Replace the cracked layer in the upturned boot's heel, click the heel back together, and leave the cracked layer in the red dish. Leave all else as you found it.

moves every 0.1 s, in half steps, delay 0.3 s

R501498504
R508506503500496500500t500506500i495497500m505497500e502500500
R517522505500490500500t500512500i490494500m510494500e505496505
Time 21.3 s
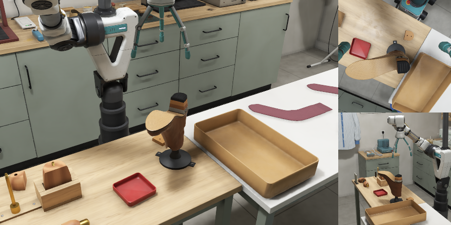C531 R497610529500600500587500550175t500404700i583548700m417548700e412561519

R532544503500476500500t500512500i490494500m510494500e518504501
R548566503500456500500t500511500i491495500m509495500
R558582503500440500500t500511500i490495500m510495500
R564594502498430500500t500511500i490495500m510495500
R562596502498428500500t500511500i491495500m509495500
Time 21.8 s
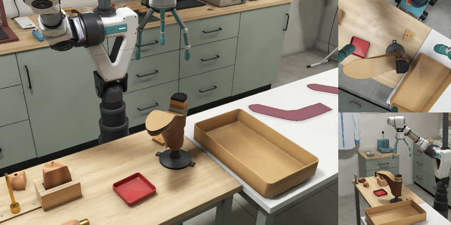C531 R500615529500600500581500558152t500418700i572541700m428541700e414561519

R558596503498430500500t500511500i491494500m509494500
R546586503500444500500t500511500i491494500m509494500
R532574505500462498500t500511500i490494500m510494500
R516550502t500511500i490494500m510494500
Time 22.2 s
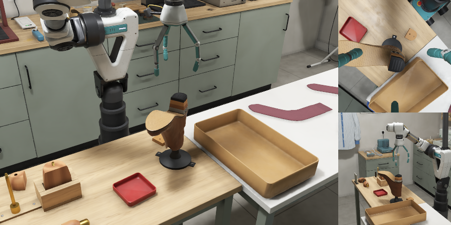C531 R509628529500600500559500581128t500431700i561536700m439536700e423569516

R505528505t500511500i490494500m510494500
R501512504t500510500i490494500m510494500
Rt500506499i492496499m508496499
Rt500520497i475486496m525486496
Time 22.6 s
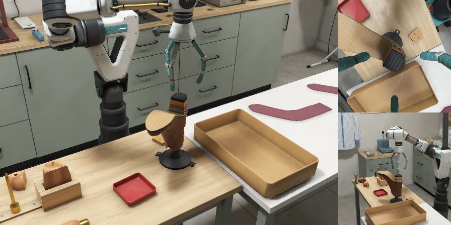C531 R513639529500600500541500591095t500447700i547527700m453527700e426574514

Rt500503500i496498500m504498500
Rt500497501i504502501m496502501
hold
hold
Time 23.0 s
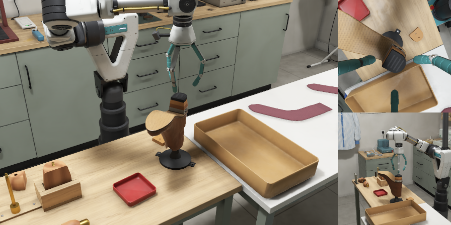C531 R514640529500600500541500591058t500462698i530517698m470517698e426574513

R501496506i502501500m498501500
hold
hold
hold
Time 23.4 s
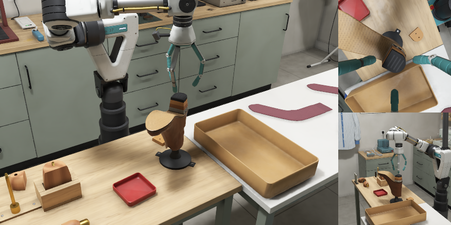C531 R514640529500600500541500591079t500454700i540523700m460523700e426574513

hold
R499522504500502502500t500503500i497498500m503498500
R499548504t500505500i496498500m504498500
R499568506500504502500t500505500i496498500m504498500
R499572504t500505500i496498500m504498500
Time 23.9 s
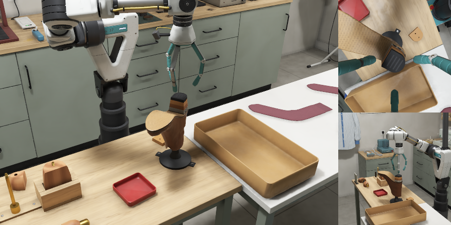C531 R514640529500600500541500591079t500454700i540523700m460523700e426574513

R499554504t500505500i496497500m504497500
Ri496497500m504497500
Rt500510498i488493498m512493498
Rt500501500i498499500m502499500
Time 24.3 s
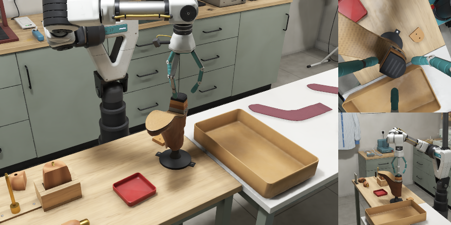C531 R513650529499600500542500591066t500461700i534520700m466520700e427578511

hold
hold
R500500502
hold
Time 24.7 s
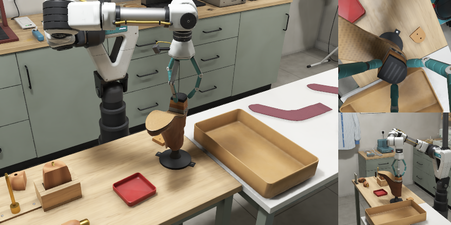C531 R513652529500600500543500590052t500467699i528516699m472516699e427579511

R502500502
R502500502
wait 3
Rt500505500i495498500m505498500
hold
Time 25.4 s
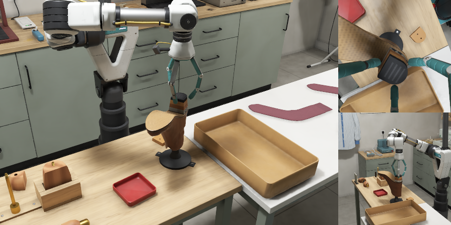C531 R513652529500600500543500590058t500464700i531517700m469517700e427579511

Rt500505500i495498500m505498500
Rt500506500i496497500m504497500
Ri496497500m504497500
Rt500506500i500499500m500499500
Rt500514496i482490494m518490494
